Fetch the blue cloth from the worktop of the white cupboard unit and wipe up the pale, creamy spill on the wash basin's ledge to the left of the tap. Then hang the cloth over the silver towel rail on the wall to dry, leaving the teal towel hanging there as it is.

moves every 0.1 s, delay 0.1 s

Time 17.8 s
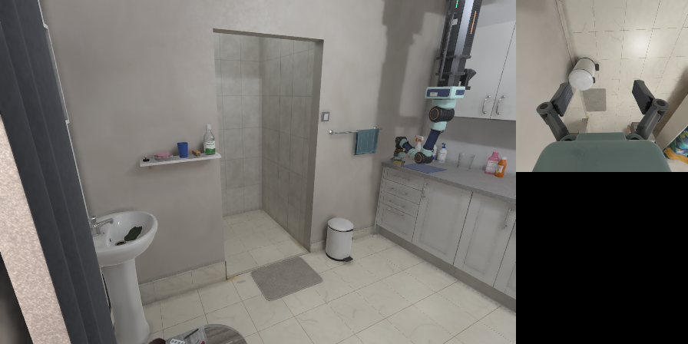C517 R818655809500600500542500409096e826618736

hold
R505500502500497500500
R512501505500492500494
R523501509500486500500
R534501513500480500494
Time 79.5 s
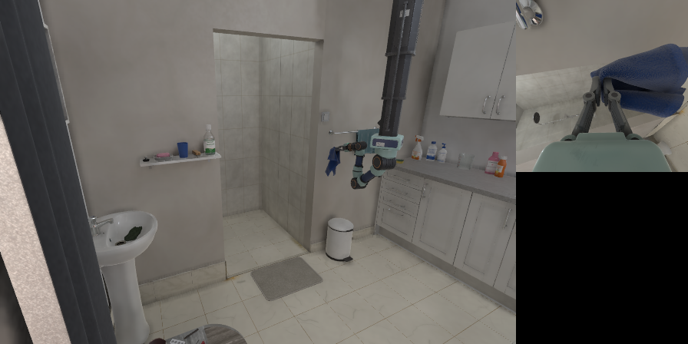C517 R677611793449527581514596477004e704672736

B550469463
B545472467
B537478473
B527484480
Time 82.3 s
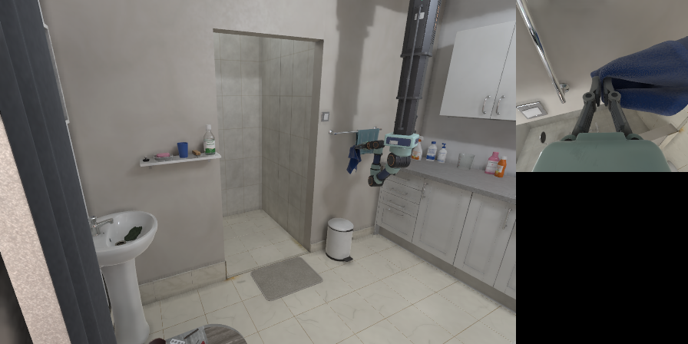C517 R722611808460527588511596475004e745672750

hold
hold
hold
hold
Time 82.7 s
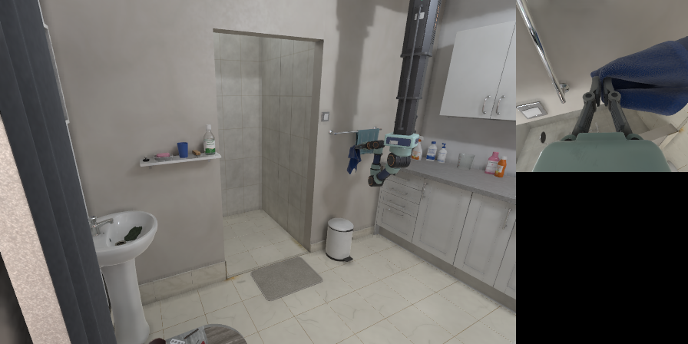C517 R722611808460527588511596475004e745672750

hold
hold
hold
hold
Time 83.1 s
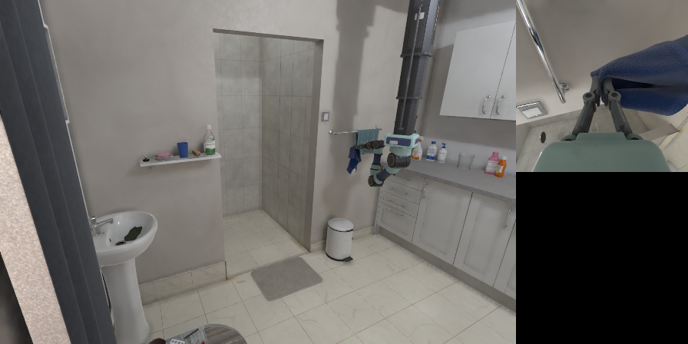C517 R722611808460527588511596475004e745672750

hold
hold
hold
hold
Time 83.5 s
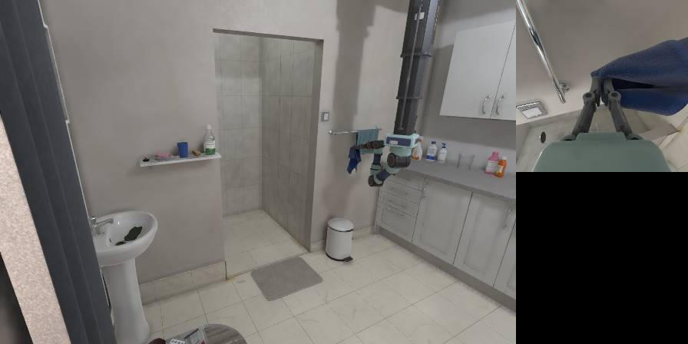C517 R722611808460527588511596475004e745672750

hold
hold
hold
hold
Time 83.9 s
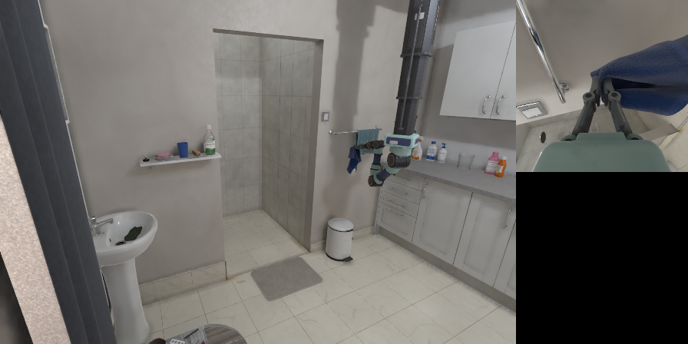C517 R722611808460527588511596475004e745672750

hold
hold
hold
hold
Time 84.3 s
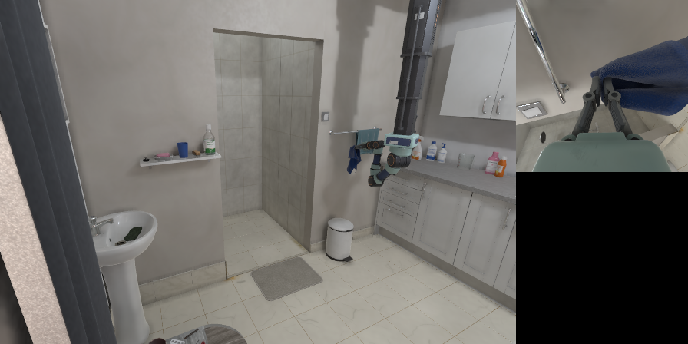C517 R722611808460527588511596475004e745672750

hold
hold
hold
hold
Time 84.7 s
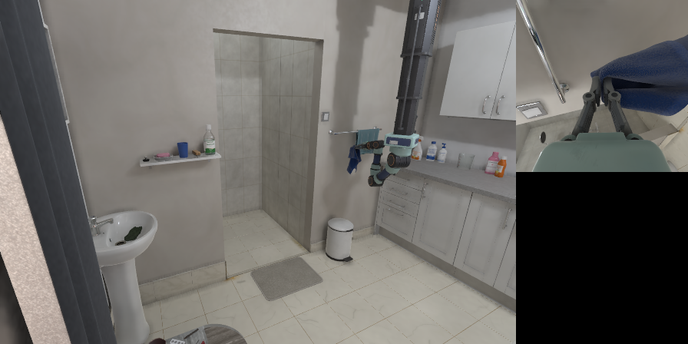C517 R722611808460527588511596475004e745672750

hold
hold
hold
hold
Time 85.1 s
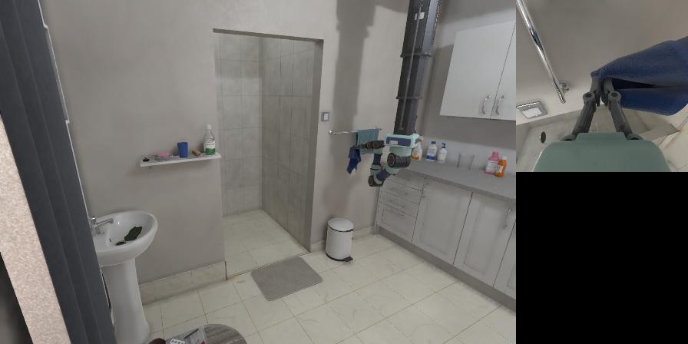C517 R722611808460527588511596475004e745672750

hold
hold
hold
hold
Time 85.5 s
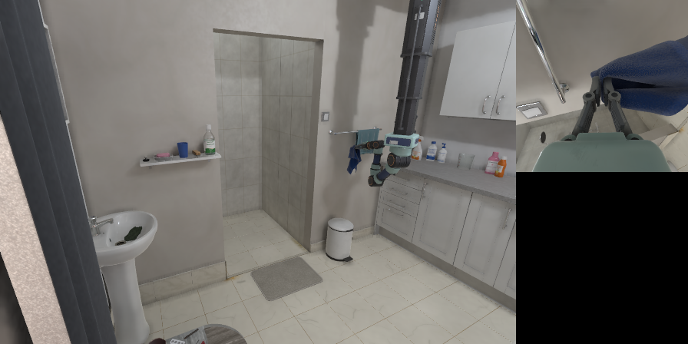C517 R722611808460527588511596475004e745672750

hold
hold
hold
R499491501
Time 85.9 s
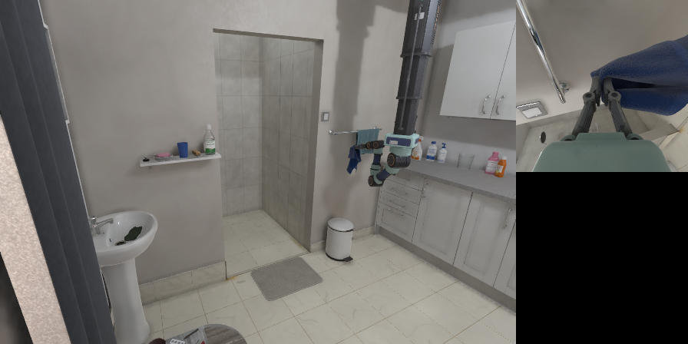C517 R722611808460527588511596475004e745672750

R499480502501500501500
R498467505502500501500
R498457506503500501500
R497449507504500502500
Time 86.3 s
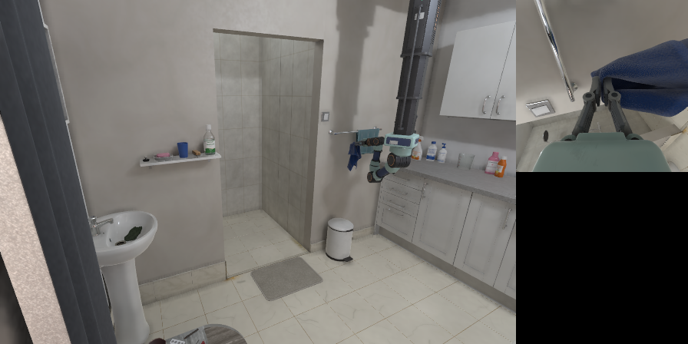C517 R721602810460526588511597477004e744665755

R497446507505500503500
R497446507505500503500
R498446507505500503500
R498446507504500502500
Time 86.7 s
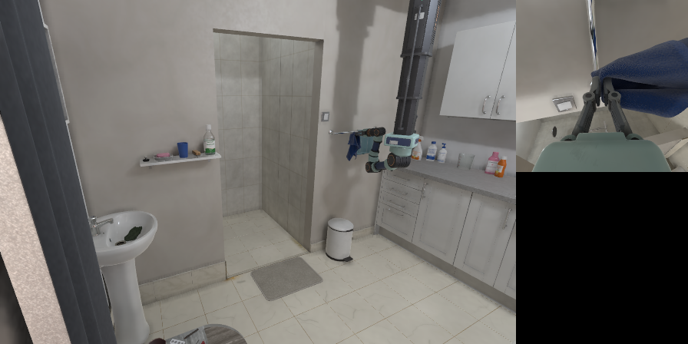C517 R720579813459519589508598482004e743646767

R498446507
R497446506502500501500
R497446506
R497446507503500502500
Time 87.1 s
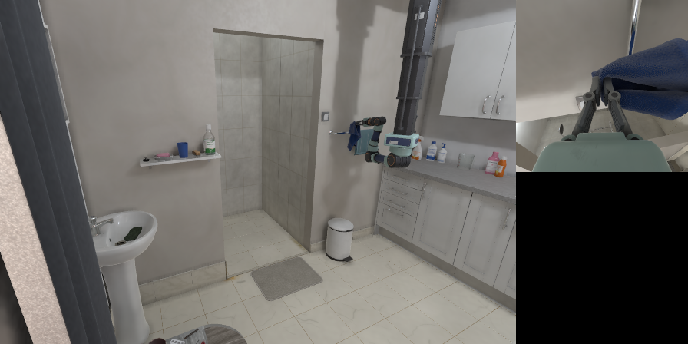C517 R719556816459517590507599485004e742625773

R497446508504500502500
R495449510
R493450514
R491452519
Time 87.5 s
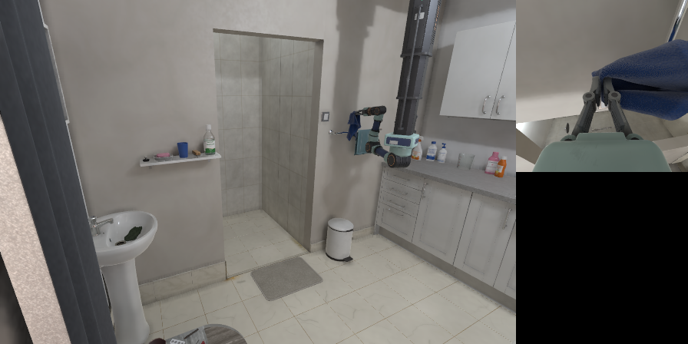C517 R717534820458514590506599487004e741605775

R490456523
R487458528500501500500
R485460531499501499500
R484467532499500499500
